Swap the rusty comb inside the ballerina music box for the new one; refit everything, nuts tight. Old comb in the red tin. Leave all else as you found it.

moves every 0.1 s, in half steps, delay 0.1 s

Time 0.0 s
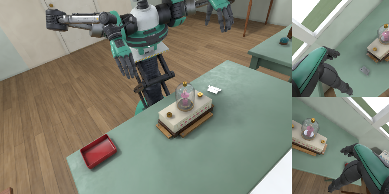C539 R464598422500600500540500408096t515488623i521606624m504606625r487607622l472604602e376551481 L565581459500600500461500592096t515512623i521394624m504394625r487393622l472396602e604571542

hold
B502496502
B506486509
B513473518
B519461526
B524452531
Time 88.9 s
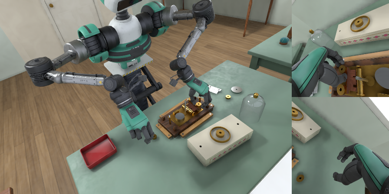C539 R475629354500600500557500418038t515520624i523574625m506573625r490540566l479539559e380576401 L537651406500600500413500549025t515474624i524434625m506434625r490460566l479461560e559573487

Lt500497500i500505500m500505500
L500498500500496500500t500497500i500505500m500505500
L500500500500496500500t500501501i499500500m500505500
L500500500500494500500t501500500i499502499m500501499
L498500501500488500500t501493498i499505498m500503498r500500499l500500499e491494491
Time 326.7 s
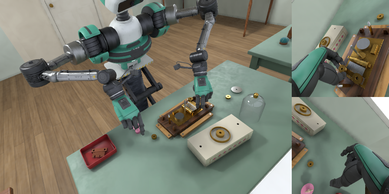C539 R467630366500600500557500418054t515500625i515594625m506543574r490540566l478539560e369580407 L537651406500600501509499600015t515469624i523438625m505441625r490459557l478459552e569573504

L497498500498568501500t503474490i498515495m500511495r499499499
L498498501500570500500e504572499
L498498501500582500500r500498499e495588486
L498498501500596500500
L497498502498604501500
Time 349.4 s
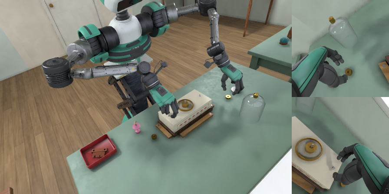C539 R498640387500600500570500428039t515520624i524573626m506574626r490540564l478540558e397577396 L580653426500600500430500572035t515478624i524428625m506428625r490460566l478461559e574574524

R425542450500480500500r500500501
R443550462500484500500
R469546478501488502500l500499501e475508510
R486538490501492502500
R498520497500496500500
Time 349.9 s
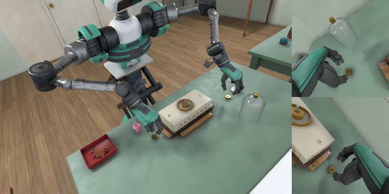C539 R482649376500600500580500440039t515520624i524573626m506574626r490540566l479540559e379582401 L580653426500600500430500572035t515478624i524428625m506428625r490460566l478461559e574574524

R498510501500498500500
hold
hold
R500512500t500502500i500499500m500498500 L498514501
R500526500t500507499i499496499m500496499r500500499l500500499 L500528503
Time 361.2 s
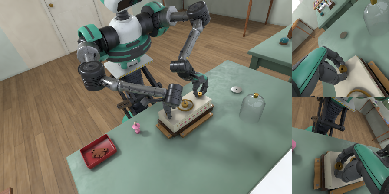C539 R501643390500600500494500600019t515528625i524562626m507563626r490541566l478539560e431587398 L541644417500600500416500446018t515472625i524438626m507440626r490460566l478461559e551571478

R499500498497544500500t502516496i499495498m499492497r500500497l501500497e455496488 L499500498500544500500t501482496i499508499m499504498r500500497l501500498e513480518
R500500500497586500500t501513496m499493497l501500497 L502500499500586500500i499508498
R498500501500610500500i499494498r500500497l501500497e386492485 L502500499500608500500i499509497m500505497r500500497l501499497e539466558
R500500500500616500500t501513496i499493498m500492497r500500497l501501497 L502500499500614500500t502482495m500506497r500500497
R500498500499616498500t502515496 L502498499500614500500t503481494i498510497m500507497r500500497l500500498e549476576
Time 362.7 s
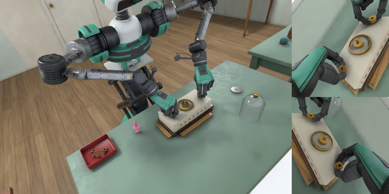C539 R501644390500600500588501453017t515530624i524561625m506562626r490542556l479541551e397573396 L541644417501600501498499600015t514470625i525438626m506440625r490459557l478458552e570562514

R500498497498568501500t502514496i498493498m500492497e545494495 L497500500500568500500e521572512
R500498500498574501500t501511497i498495499m500494498 L498500501500574500500e517588507
R500498500500578500500t501513497i498494499 L498498501500578500500e507584490
R499500498500586500500t501515496m500493497 L497500502500586500500e498576470
R499498498500600500500t500512497i499495499m500494498 L497500502501600502500
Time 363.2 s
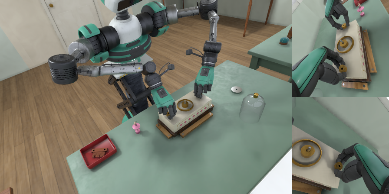C539 R501644390500600500542500409017t515529624i523562625m506562626r490543556l478542550e409574395 L541644416501600500558499582015t515470625i525438626m506440625r490458556l478458551e573579515

R499500498498610501500t501514496i499495498m500494497e597510510 L497500502501612502500
R497500500498614501500t501516495i499494498 L497498502500616500500
R497500500500614503500t502518495i499494498m500493497e593496525 L498498504500616500500
R497500500501616502500e592470533 L498500504500616500500e441498400
R498498501498594501500e570460534 L498498504500596500500
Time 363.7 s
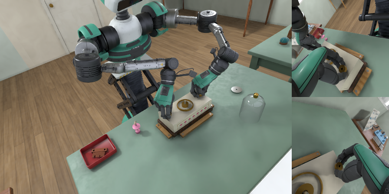C539 R501644390500600500450500414017t514529624i523560625m506561625r490543556l478542550e432576398 L540644416500600500600500499015t514470625i525438626m506440625r490458556l478458551e566588495

R498498501498552501500 L498498504502552499500
R498498501500516500500
Rt502512497i500497499m500494498
hold
L498498501500500500500
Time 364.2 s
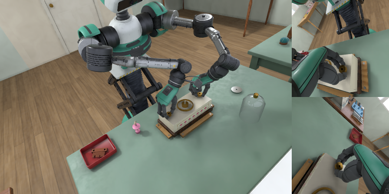C539 R501644390500600500418500443017t514529624i523561625m507562626r490543556l478542550e442571403 L540644417499600500590501457015t515471625i524439626m506441625r490458556l478458551e558587484

Ri499496499
hold
hold
R497498500500498500500t501508498i499497499m499496498 L500498503500498497500t503487496i498508497m500503498
R497498500500496500500t500502500i500499500m500499500 L499498506499496496500t501497500i500502500m500501500
R498498501500494500500t500499500i500501500m500501500 L501498504499492496500t500501500i500499500m500499500
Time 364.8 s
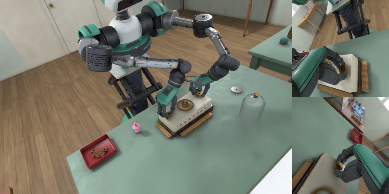C539 R501644390500600500419500442018t514529624i523561625m506562626r490543556l478542550e442571402 L540644417498600500590502457016t515471625i524439626m507441625r490458556l478458551e558588484

R498498501500488500500t500499500i500502500m501502500 L500498503500486497500t500501500i500498500m500498500
R500500500500468500500t500499500i500503500m500503500 L501500502500466497500t501501500i500497500m500498500
R500500500502444499500t500499500i500503500m500503500 L503500500499442498500i500497500m500497500
R498498501502418499500t500497499i500503500m500503500e449472487 L503500500499418498500t501503499i500494500m500493500r500501502l500501501e548496574
R498496501500402500500 L501498502500400500500r500503503l500500503
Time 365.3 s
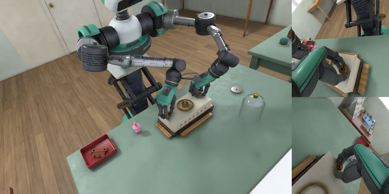C539 R501644390500600501440500420024t514526625i524564625m507566626r490543556l478542550e438569401 L540644417500600500599500487023t515475625i524436626m507438625r490458556l478458551e563588490

R498498501500394500500t501500500i500502500m500503500r500498502l500499502 L501496502500392500500t500500499i499497500r500501506l500501504e545486595
R501498502500394500500i500502500m500502499r500499503l500499503e414480485 L500498500497392500500t500498500r500500504
R498500501500398500500m499501499r500498507l501498506 L500498500497396500500r500501503l501503504
R498498501502404499500t501501500l500500504e412496494 L500498500498400501500i500501500r500500502l501502503e516458564
R500500500502412499500m500499500l500500502 L500498500498410501500r500500502l501501503
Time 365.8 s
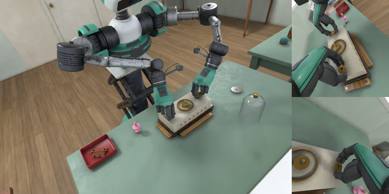C539 R501644390499600500528500404028t514525625i523567625m506568625r490541561l478540555e418563398 L540644417501600501570499572027t515475625i523432626m507433625r490460563l478461557e572583512

R500500497502420499500r500500502l500500502 L500496500497420500500r500500502
R499500498502424499500r500500502e443506503 L500498500498424501500r500500502
R499500498502426499500r500500502 L500500500500424500500l500500501e500486503
R499498498502424499500r500500502l501500501 L500500500500424500500
R499502498503424500500l501500501e473500504 L500502500500422500500
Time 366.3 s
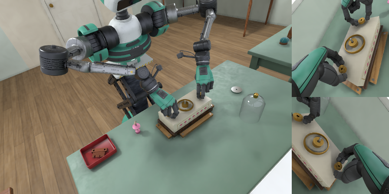C539 R501644390499600500585501447027t515526624i523567625m507567625r490540565l478540558e401564398 L540644417500600501506499600026t515474625i524433626m507432625r490460565l479461559e573574518

R502496496502428499500 L502496499497424500500
R503498498500432497500l500499501e487540495 L502498499499428498500
R500500500502432499500e485570489 L500498500500432500500
R497502500500424500500e496586488 L500500500500426500500
R499502498500416500500e519584489 L498502501500416500500
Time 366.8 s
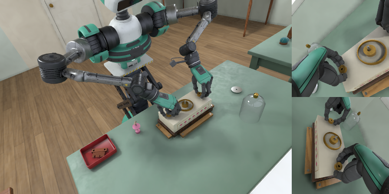C539 R501643390499600500600501508027t515526624i523567625m507567625r490540566l478539559e397572397 L541644417500600500444500583026t515474625i524433626m507432625r490460566l479461560e572575510

R500502500502408499500 L500502500503406500500
R500498500502398499500 L500498500503400500500e460508416
R500500500502392499500 L500502503503394500500
R501500502500390500500e603514501 L498500504502392499500e450512423
R503498500500392500500 L497500502503392500500e441482427
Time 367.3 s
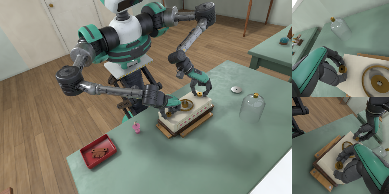C539 R501644390500600501558499582027t515526624i523567625m507567625r490540566l478539559e409587394 L541644417500600500400500510026t515474625i524433626m507432625r490460566l479461560e563577491

R501498502500392500500 L497500502503392500500e434460431
R500500500500410500500e592492519 L497498502500410500500e443462450
R499500498498450501500 L498498501500452500500
hold
hold
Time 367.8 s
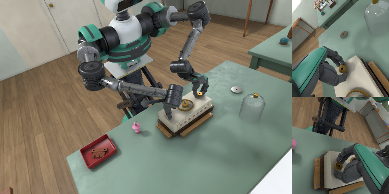C539 R501644390500600501491499600027t515526624i523567625m507567625r490540566l478539559e432587398 L541644417500600500418500443026t515474625i524433626m507432625r490460566l479461560e551571477

L498498501500500500500
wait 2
L500500500
Rt500502500i500498500m500498500 Lt500497500i500504500m500502500
R501498502500502500500t500505500i500496500m500495500 L500500500500502500500t500494500i500507500m500505500
R501498502500504500500i500496500 L500500500500504500500m500505500
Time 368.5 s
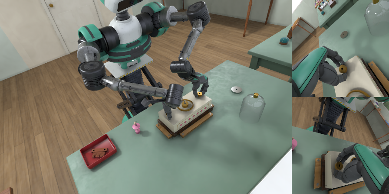C539 R501644390500600500492500600025t515527624i523566625m507566625r490540566l478539559e432586398 L540644418500600500418500443024t515473625i524435626m507434625r490460566l479461560e551571477

R501500502500504500500t499504500i500495500m500495500 L502500499500504500500t500500499i500507500m500505500
R500500500498504501500t499499500i500495500m499500500 L503500500500504500500i500502499m500505500
R500500500498506501500t500505498i500498499m499498499 L501500502500504500500m500505500
R500500500500510500500t501513496i499496498m500495498r500500498l501501498 L500500500500510500500t501494499i499505498m500501499
R500500500499544498500t501514496r500500497 L499500498500546500500t501487497i499508498m500502498r500499498l500500498e513480518
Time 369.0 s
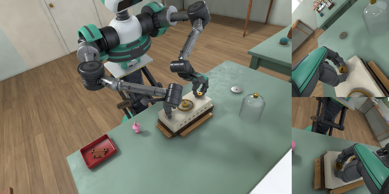C539 R501644390499600500496500600019t515529624i524563625m506563625r490540566l478539559e431586397 L541644418500600500415500447019t515474624i524439626m507440626r490460566l479461560e551571478

R498500501499586498500t502512497l501501497 L499498498500586500500t501485497i499509498m499503498r500500497l501500497
R498498501500610500500i499494498r500500497e391492484 L500498500500608500500t501485497i499509498m499505498r500500497e539464558
R498498501500614500500t502513496m499494497r500500497l501500498 L500498500498614501500t502485496i498511497r500500497l501499497
R498500501500616500500t502515496i499493498m499493497l500500498 L500498500498614501500t502483495m500506497r500500497e550476577
R500498503499614498500t503516495r500500497l500500498e407468507 L500498500500612500500i497512496m500507497r500500497l500500498
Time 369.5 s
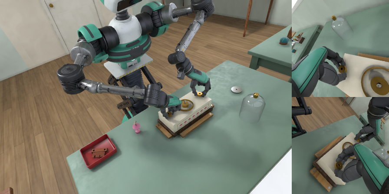C539 R501644390499600500570501571017t515530624i524563625m506562625r490540561l479540555e411585394 L541644417500600500403500526016t515471624i525440626m506440625r490460562l479460556e559565488

R498498501499602498500i499493498l500500498e434450510 L499498498499600498500t502483495r500500497l500500498
R500498500499586498500t503516495r500501497l500501498 L499498498498586501500m500506497l500500498
R501498502499578498500l500501498 L500498500498578501500t502485496i498511496m500505498r500499498l500499498
R501498502497576500500e489476505 L500498500500576500500t501488497i498510497m500504499r500499498l500499498e521504554
R501498502498576501500r500501499l500501499 L497498500500574500500t501487496m500504498
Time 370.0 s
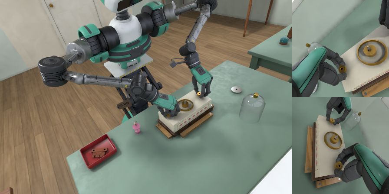C539 R501644390500600500600500496016t515531624i524563625m506561625r490541558l478541552e396575396 L541644417500600500454500589016t515471624i524439626m506440625r490459558l479460552e568564507

R500498500498574501500 L497500500501574502500t502485495i498511496m500506497r500499499l500499499e505486531
R500498500497572500500 L498500501501572502500t502488497i499510497m500504498
R500498500497570500500r500501499l500500499 L498498501500568500500t502486497m500505498r499499499
R502498499497568500500 L498498501498566501500t502484496i498511497m500506498r499499499e515536514
R502498499498568501500 L498498501498568501500t503483495i497512496m500507497r499498499e518566512
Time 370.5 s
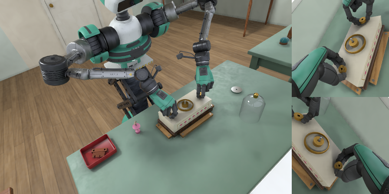C539 R501644390500600501578500437016t515531624i524563625m506561625r490542556l478542551e398574396 L541644417501600501516499599016t514471624i525440626m506440625r490458556l478459551e570563514

R502498499498572501500 L498498501500572500500t503484495i497510496m500506497e517586507
R502498499498578501500 L498498501500578500500t504482495i498512496r500499500e509590491
R502498499498586501500 L500498503500586500500e498578470
R502498499497600502500 L500498503500600500500
R502498499498612504500e602512509 L498498501500612500500m499507497
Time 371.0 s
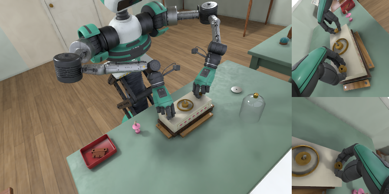C539 R501644390501600501519501402016t515530624i524562625m506561625r490542556l478542551e412573395 L541644417500600500576499565016t515470624i525439627m507440625r490457556l478459551e573582513

R500498497500616503500 L498498501498616501500
R499498498500616503500e594508522 L498498504500616500500e451508400
R499500498498616504500e592480533 L498498504500616500500t502486496i497511496m500505498e440494398
R499498498498596504500e575468533 L500498503502596499500t502487496i497510496m500504498
R499496498498552501500 L500498503502552499500t503485496i497511496m500505498
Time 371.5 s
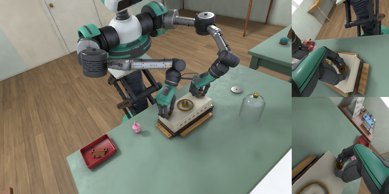C539 R501644390501600500427501432016t515530624i524562625m506561624r490542556l478542551e436574400 L540644417499600499595501470016t514471625i524440626m506440625r490457556l478459551e562588490

Lt503486496i498510497m500504499
Lt502487496i499509497m500503499
Rt504517495i498493498r499501500 Lt502485496i498510497
R498498501500500500500 Lt502484495m500504498
hold
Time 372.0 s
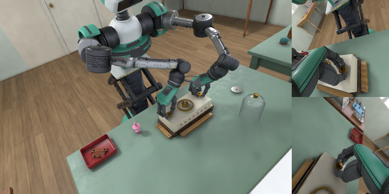C539 R501644390501600500418501443016t515530624i523562625m506561624r490543556l478542551e441572402 L540644417499600500590501457016t514472624i524440626m506441625r490457556l478459551e558588484

hold
hold
R498498501500500500500
hold
hold
hold
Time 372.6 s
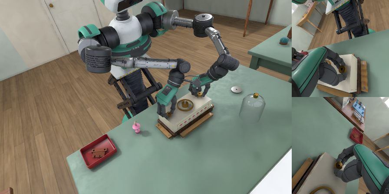C539 R501644390501600500418501443016t516531624i523563625m506561624r489543556l478542551e441572402 L540644417500600500590500457016t514472624i524440626m506441625r490457556l478459551e558587484

R499498498501498502500t502512496i499494498m500496498 L498498501500498500500t502488497i499508497m500503499
R499498496500496503500t500504499i500498499m500499499e506488505 L498498501500496500500t501496499i500503499m500501499
R500498497500494503500t500499500i500501500m500501500e507482507 L498498501500494500500t500501500i500499500m500499500
R500496497498488501500i500502500m500502500e498480504 L498498501499488498500t500501500i499498500
R499498498500468500500t501499500i500503500m500502500 L500498500499468498500t500501500i499498500m500498500
R500498500500444500500t501499500m500502500 L502498499500444500500t501501500i500497500m500497500
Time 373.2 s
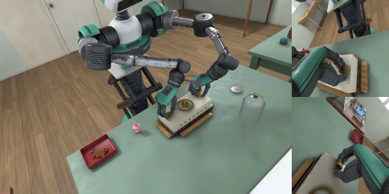C539 R501644390500600500421500439020t516528624i523564625m506562624r489543556l478542551e441569403 L540644417500600500592500462020t514474624i524439626m506439625r490457556l478459551e559587485

R500498500500418500500m500502500 L500500500500418500500t501504500i500495500m500494500r500501501l500501501e545498574
R498498501500402500500 L500500500498400501500t501503500i500494499r500500503l500501504
R498498501502394499500 L501498502498392501500t501500500r500501504l500501503e545486595
R500500503502394499500 L501498502498392501500t500497500i500498499r500503505l501501506
R498500501500398500500t499501499 L500498500497398500500r500502505l501501504
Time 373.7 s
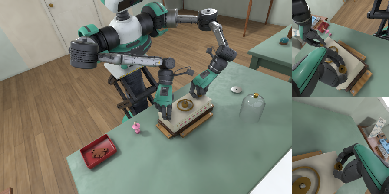C539 R501644390500600500482500402024t517526624i523566625m506565624r489543556l478542551e427564399 L540644417500600500594499534029t515477624i523432626m507433625r490457559l478460554e570587504

R500500500500404500500m500501500r500499501l500500501e414498492 L499500498497404500500i500501500r500501505l501501504e514456558
R500498500502412499500t499500500i500501500m500502500r500498503l501499504 L499498498498412501500
R499498498502420499500m500502501l500499503 L500498500498418501500r500500502
R499500498502424499500r500498503l500500502e441504503 L500500503501424502500
R499500498502424499500t499499500r501498503l500500502 L498500501501424502500r500500501e500488503
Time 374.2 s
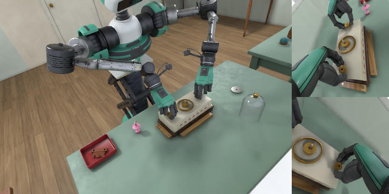C539 R501644390499600500562501421025t516527624i523567625m506566625r490541559l478541553e407564397 L541644417501600500538500593026t515474624i523432625m507433625r490460565l479461559e573577517

R500500500502424499500r501498503 L500500500500422500500
R499500498502426499500r500500502l501498504 L502500499499422498500
R500500497502428499500r500501504l501499504 L503496498499426498500
R502498499502430499500l501499503e483550493 L502498499500430500500
R502498499502430499500r500500502e486576488 L500500500500430500500
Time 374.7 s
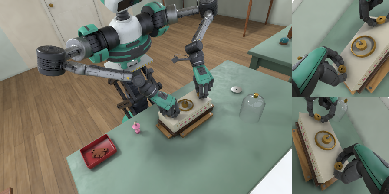C539 R501644390499600500597501477026t515526624i523567625m506567625r490540563l478539558e398565398 L541644417500600500472500596026t515474624i523433625m507433625r490460566l479461559e573575515

R499502498500424500500r500500501e495586489 L500500500500424500500
R498502501500416500500l500500501e517582490 L500502503500416500500
R498500501502408499500 L501498502500408500500
R500500500502398499500 L500500503503400500500e460508416
R502498499500392497500 L498502501503394500500
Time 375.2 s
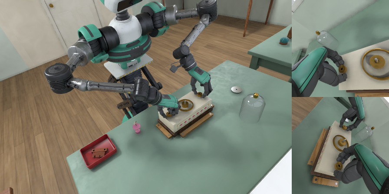C539 R501644390499600500589501546026t515526624i523567625m506567625r490540566l479539560e400584395 L541644417500600499416500554026t515474624i523433625m506433625r490460566l479461559e568576500

R503500500500392500500 L498502501503392500500e448510419
R501500502500392500500 L497502502503392500500e440482425
R501498502500390500500e612492516 L497498502503390500500e432458431
R500500500500410500500 L497498502502410499500e443464447
R500498497498452501500 L499498498500452500500
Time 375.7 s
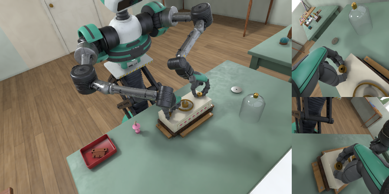C539 R501644390501600501513499599026t515526624i523567625m506567625r490540566l479539560e426588396 L541645418500600500407500462026t514474624i523433625m506433625r490460566l479461559e554573480

Ri501501501 L500498500
hold
hold
R500500503498502501500t500504501i500495500m501495500 L500498500t501495500i500505500m500504500
R500500503498504501500i500493500 L501498502500504500500
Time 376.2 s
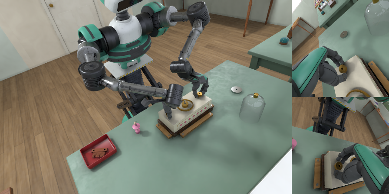C539 R501644390500600501492499600027t515526624i524568626m506567625r490540566l479539560e432587398 L540644418500600500417500443026t514474624i523433625m507433625r490460566l479461559e551572477

Rt500504500i500493500m500495500 Lt500495500i500505500m500504500
R500498500500504500500t500500499i500493500m500499500 L501500502500504500500t500500499m500504500
R500500500500506500500t500505499i499497499m500498499 L501500502500506500500i500500499m500504501
R499500498500514500500t501512497i499495498m500495498r500500498l500500498 L500500500500514500500m500505500e502492503
R499500498498548501500t501515496i498494497m499494497r500500497l501500497e450496489 L502500499500548500500t500499500i500501500m500501500
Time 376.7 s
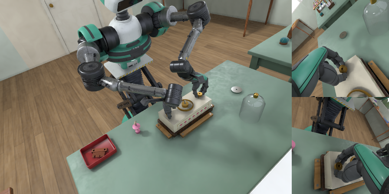C539 R501644390500600500496500600019t515528624i524561626m507563626r490540566l479539560e431587397 L541644418500600500415500447020t515473624i524437625m507439625r490460566l479461559e551571478

R500500500497588500500 L502500499500588500500t501492499i500504500m500502499r500500499
R500498500499610498500i498493498m500494498r500500497l501501497e388492486 L499496498500610500500t501485497i499507499m499504498r500500497l500500498e540464557
R500498500499616498500t502514496i498491497m500493497r500500497 L500498500500614500500t502482495i499508498m499507496l501500497
R500498500500616500500t502516495m500492497r500500497l500500498e396478502 L502498499500614500500t501484495i499509497r500500497e548476579
R500500500499614498500i498490497r500500497l500500498 L502498499498612501500t501483495i499511497m500509496r500500497l501499497
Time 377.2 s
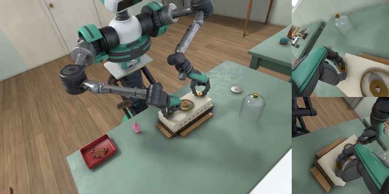C539 R501644390499600499555501583016t515531624i524562626m506562625r490540562l479540556e410586394 L541644417500600501400500507016t515470624i524437626m506440625r490460564l479461558e559565489

R500498500499600498500t502517495l500500498e438458509 L499498498498600501500m500508497r500500497e538494581
R500498500499586498500r500501498l500501498 L499498498498586501500r500500497l500500498
R500498500499580498500e479454508 L499498498500578500500r500499497l500500498
R500500500499578498500e489472505 L499498498500576500500
R500500500500576500500r499501499l500501498 L497498500500576500500t500489497i498508497m500505498r500499497l500499498e511498539
